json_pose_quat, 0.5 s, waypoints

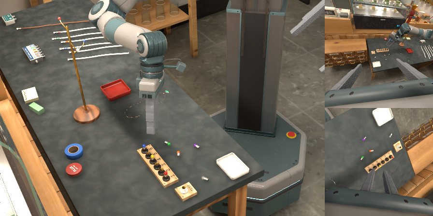R 691 -211 927, 30 0 -95, 95 9 30, 30. L 624 215 1207, 28 -68 -68, -77 -58 26, 128. Camera 1711 185 1898, -73 -26 -64, -27 96 -8
{"right": {"position": [0.691, -0.211, 0.927], "rotation": [0.109, 0.668, 0.729, 0.103], "gripper": 0.030}, "left": {"position": [0.624, 0.215, 1.207], "rotation": [0.278, 0.842, -0.363, 0.287], "gripper": 0.128}}

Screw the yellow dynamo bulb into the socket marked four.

{"right": {"position": [0.674, -0.212, 0.953], "rotation": [0.177, 0.546, 0.809, 0.129]}, "left": {"rotation": [0.277, 0.842, -0.363, 0.287]}}
